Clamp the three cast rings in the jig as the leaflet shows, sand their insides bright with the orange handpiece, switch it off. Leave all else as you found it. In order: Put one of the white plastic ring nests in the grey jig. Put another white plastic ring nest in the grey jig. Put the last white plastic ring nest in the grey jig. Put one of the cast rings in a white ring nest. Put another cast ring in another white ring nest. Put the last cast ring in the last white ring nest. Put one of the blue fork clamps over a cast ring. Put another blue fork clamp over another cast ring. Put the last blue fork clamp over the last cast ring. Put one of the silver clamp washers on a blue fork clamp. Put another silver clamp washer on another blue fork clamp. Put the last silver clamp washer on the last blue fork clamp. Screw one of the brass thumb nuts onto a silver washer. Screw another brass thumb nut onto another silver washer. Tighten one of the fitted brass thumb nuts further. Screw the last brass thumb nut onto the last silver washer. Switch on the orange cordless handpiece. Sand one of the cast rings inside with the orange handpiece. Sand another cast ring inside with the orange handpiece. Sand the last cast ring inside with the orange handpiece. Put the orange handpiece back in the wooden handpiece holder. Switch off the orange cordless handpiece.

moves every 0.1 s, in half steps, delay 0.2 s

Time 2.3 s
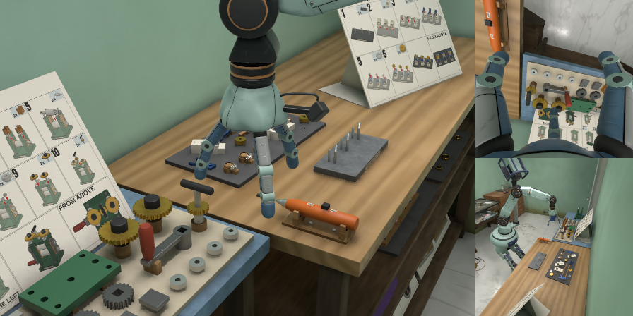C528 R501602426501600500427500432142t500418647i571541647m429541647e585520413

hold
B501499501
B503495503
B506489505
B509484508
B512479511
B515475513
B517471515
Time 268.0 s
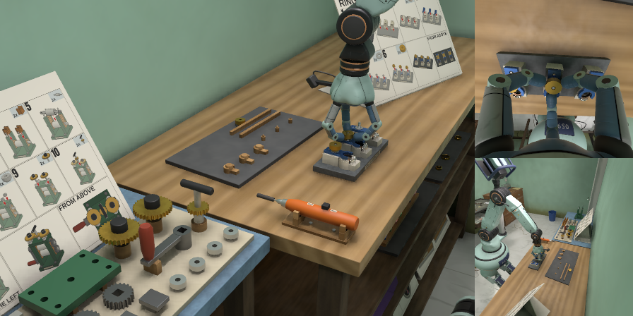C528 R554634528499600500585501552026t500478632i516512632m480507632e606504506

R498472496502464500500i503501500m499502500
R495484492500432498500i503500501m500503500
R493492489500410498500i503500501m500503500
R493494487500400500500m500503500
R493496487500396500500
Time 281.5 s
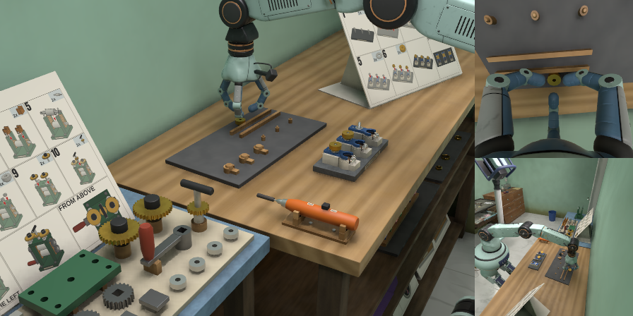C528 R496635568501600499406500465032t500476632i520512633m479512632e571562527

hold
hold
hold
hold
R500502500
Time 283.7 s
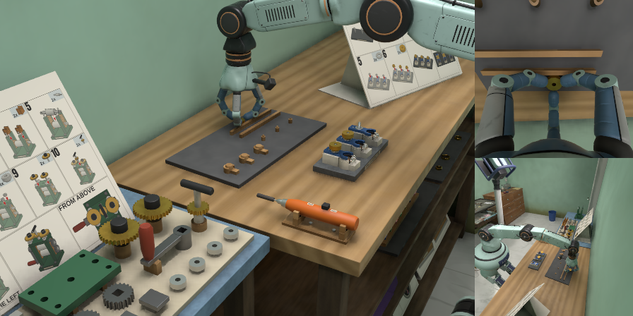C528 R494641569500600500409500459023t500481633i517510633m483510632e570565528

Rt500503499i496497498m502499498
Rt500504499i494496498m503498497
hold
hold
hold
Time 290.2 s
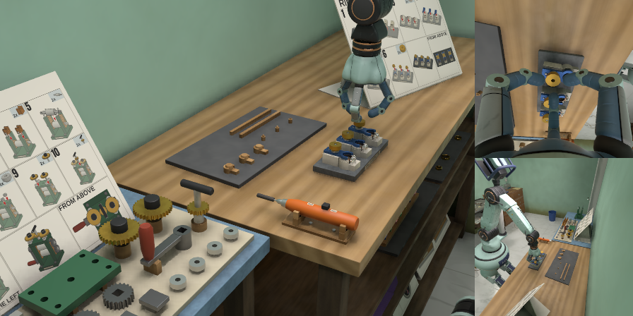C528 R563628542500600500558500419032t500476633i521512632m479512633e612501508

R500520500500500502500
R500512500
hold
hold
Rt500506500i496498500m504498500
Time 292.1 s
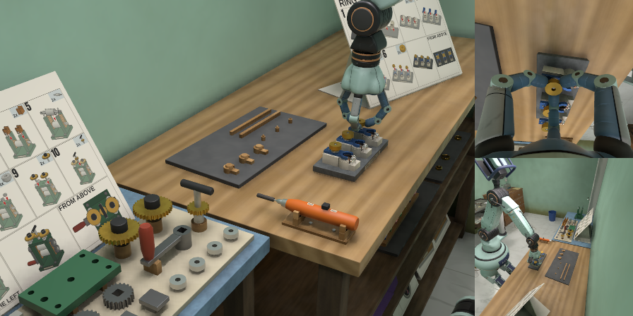C528 R562634542500600500558500419021t500481632i516509632m484509632e609504510

R500498500500610500500t500505498i493496496m506495496
R502498500498608500500t500506497i492496495m507495495
R502500500498608500500i491496495m508495495
R500500500500610500500
R500498500500610500500
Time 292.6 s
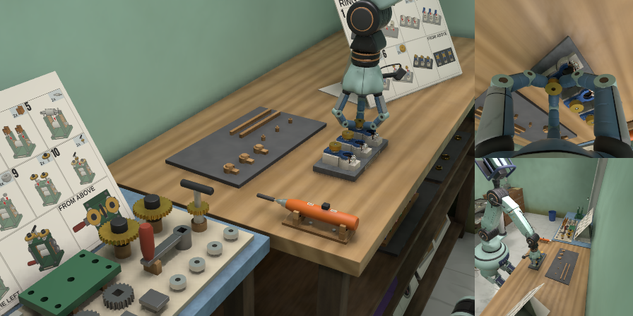C528 R562633542500600500469500405020t500481632i516509632m484509632e609504511

R502498500498608502500i492495495
R502500500498608502500
R500500500500608500500
R500498500500610500500
R502498498498608500500
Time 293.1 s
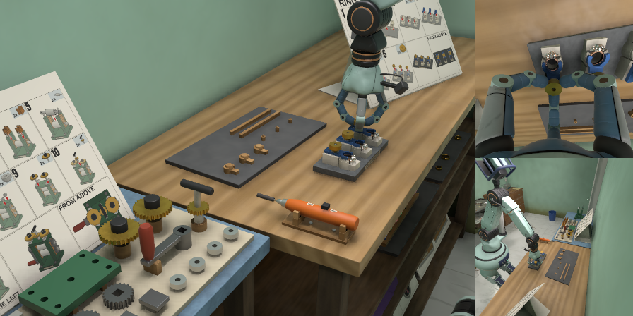C528 R562634542499600500403499477020t500482632i515509632m484509632e609504511

R502500498498608500500
R500500500498610500500m508494494
R500498498500608500500
R502498498500608500500
R502498498500610502500
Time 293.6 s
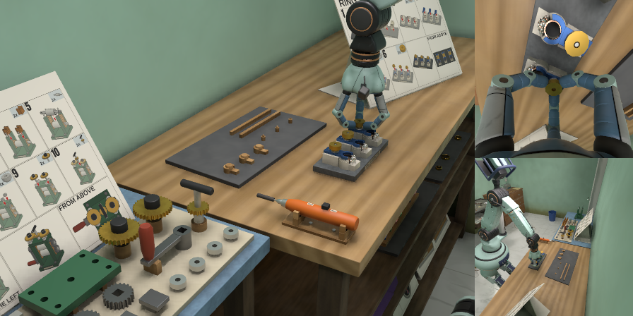C528 R562634542500600499430500572020t500482632i515509632m484509632e609504511

R500498498500608502500
R500498498500608500500
R500498500498608500500
R500498498500608500500
R500498498500610500500
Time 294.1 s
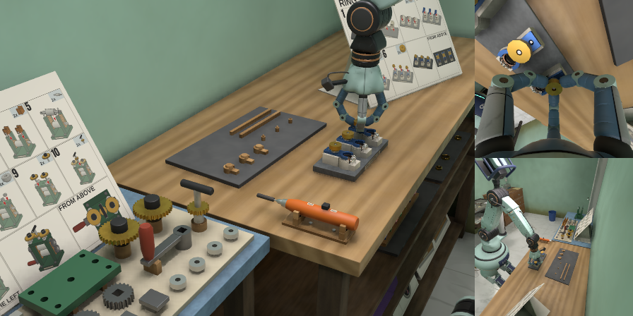C528 R562634542500600500525500597020t500482632i516509632m484509632e609504511

R500498498500610502500
R500498500500610502500
R500498500500608500500t500504498i493496495m506495496
R500498500498608500500t500501500i497499499m502498499
R500498500500602500500t500499500i501501500m499501500
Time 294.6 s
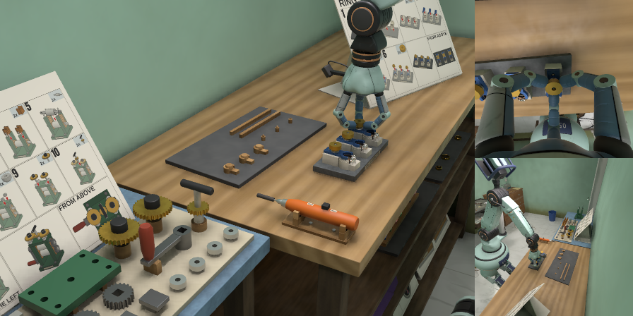C528 R563634542499600500592501539020t500482632i516509632m485509632e609504511

R500498500500564500500t500497500i503502500m497502500
R500500498500522500500
R500500500
hold
R500500500500498500500
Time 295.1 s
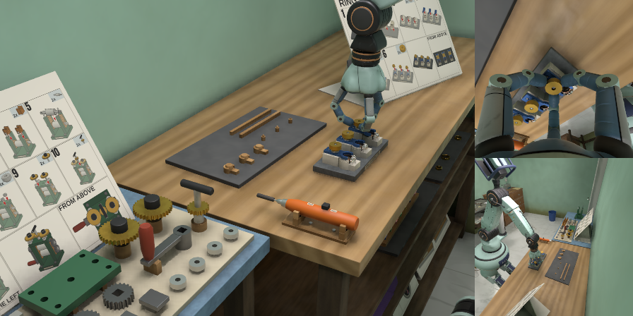C528 R563633542500600500592500462026t500479633i518510633m482510632e609504511

R500502500500488500500m499500500
R500502500500472500500
R500502500500440500500
R500500500500408500500
R500500500502394500500
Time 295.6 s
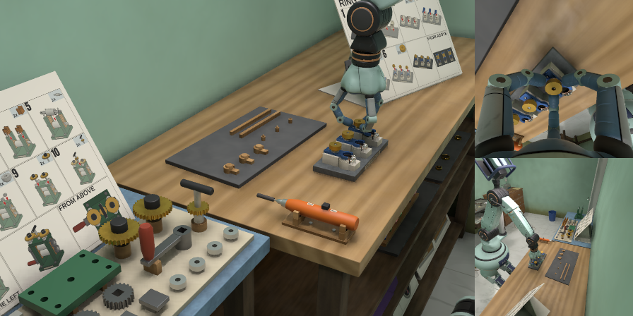C528 R563634542500600500595500468028t500478633i519511633m481511632e609504511

R500500500502392500500
R500500500500392500500
R500500500500390500500
R500500500500390500500
R500500500502392500500
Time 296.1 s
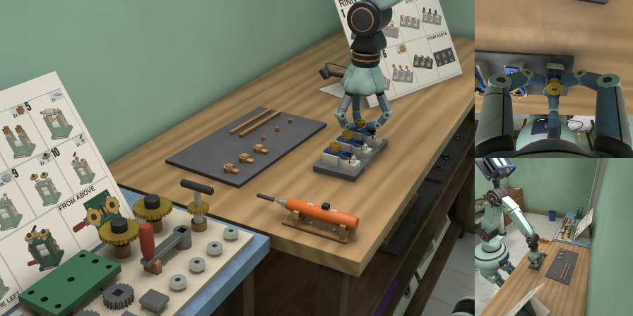C528 R563634542500600500579500561028t500478633i519511633m481511632e609504511

R500500500502392500500
R500500500500390498500
R500500500500390498500
R500500500500392500500
R500500500500392500500
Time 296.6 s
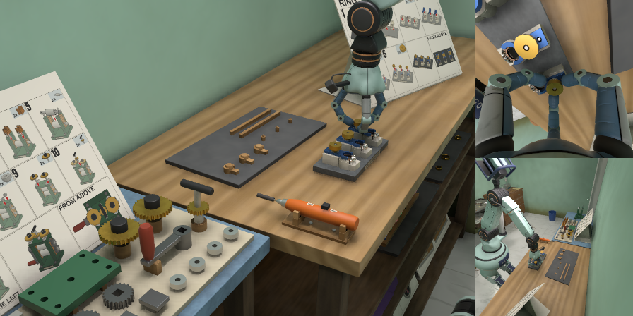C528 R563634542500600500489500599028t500478633i519511633m481511632e609504511

R500500500502392500500
R500500500502392500500
R500500500500392500500
R500500500500390500500
R500500500502390500500
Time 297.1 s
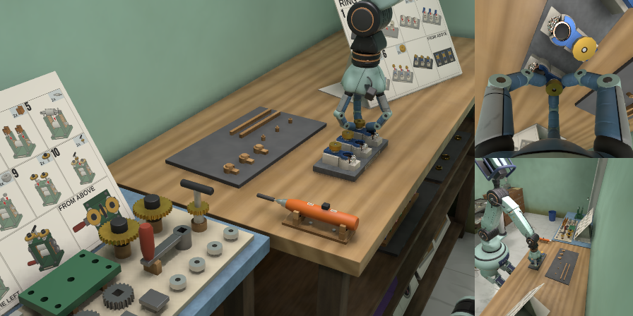C528 R563634542500600500410500543028t500478633i519511633m481511632e609504511

R500500500502392500500
R500500500502392498500
R500500500500392498500
R500500500500390500500
R500500500502392500500
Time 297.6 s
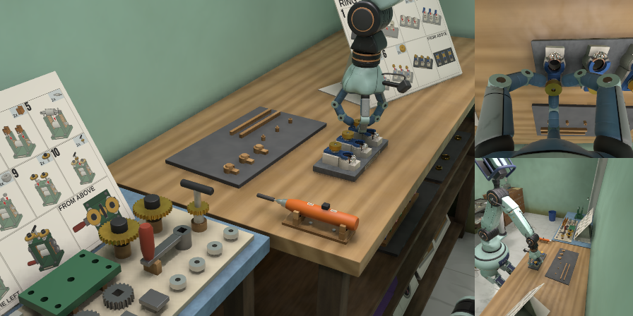C528 R563634542500600500416500446028t500478633i519511633m481511632e609504511

R500500500502392500500
R500500500500390500500
R500500502500390500500t500505500i496498500m504498500
R500500500502392500500
R500500500502398500500t500505500i496497500m504498500
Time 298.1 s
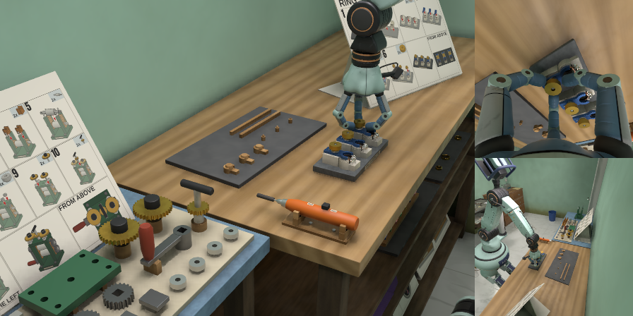C528 R563634542500600500493500400028t500478633i519511633m481511632e609504511

R500500500500436500500t500500499i499499499m501500499
R500500498500478500500t500503497i495497497m505498497
Rt500506495i491495494m509495494
Rt500508495i489494493m511494493
R500500500500508500500i490494493
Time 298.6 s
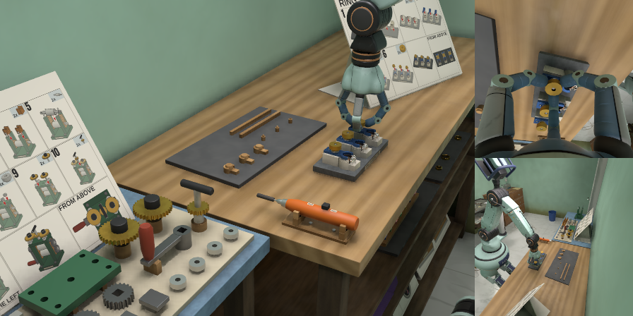C528 R563634542500600500566500425022t500481633i516509633m483509632e609504511

R500500500500546500500m509495494
R500498500500588500500
R500498500500608500500
R500500500498612500500
R500498500498612500500
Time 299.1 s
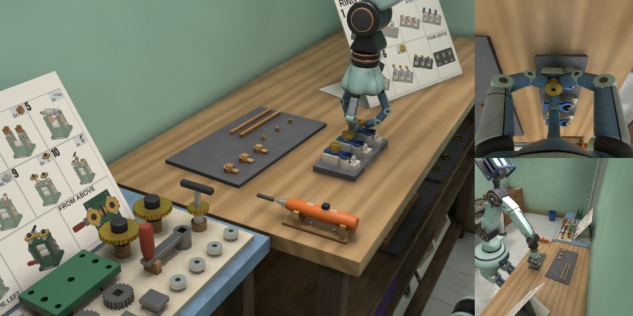C528 R563634542500600500538500407020t500481632i516508632m485509632e609504511

R500498500500610500500
R500498500500610500500
R502498500498610500500
R502498500498610500500
R502498500500612500500
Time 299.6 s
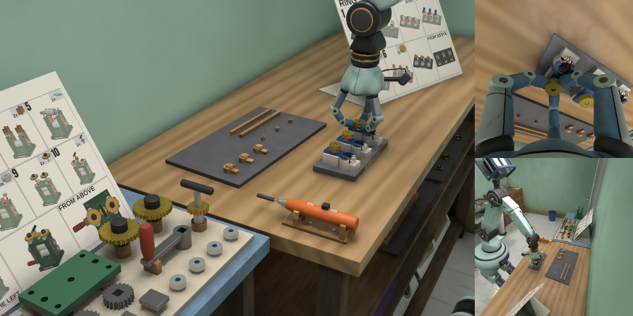C528 R562634542500600500438500421020t500481632i516508632m485509632e609504511

R500498500500610500500m508493494
R500498500500610502500
R502498500500612502500
R502498498498610500500
R502498498498610500500
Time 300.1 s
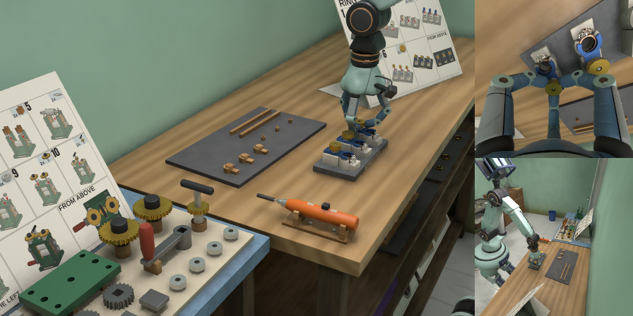C528 R562634542500600500401500513020t500482632i516508632m485509632e608504511

R502498500500612500500
R502498500500612500500
R500498498498612502500
R500498498498610502500
R502498498500612500500
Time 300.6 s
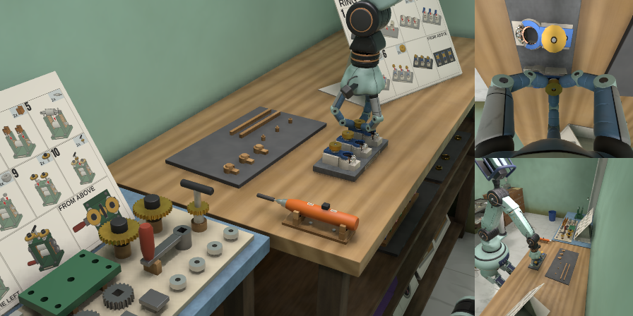C528 R562634542500600500452500588020t500482632i516509632m484509632e608504511

R502498498500610500500
R500498498500612500500
R500498498500612500500
R500498498500612500500
R500498498500612502500
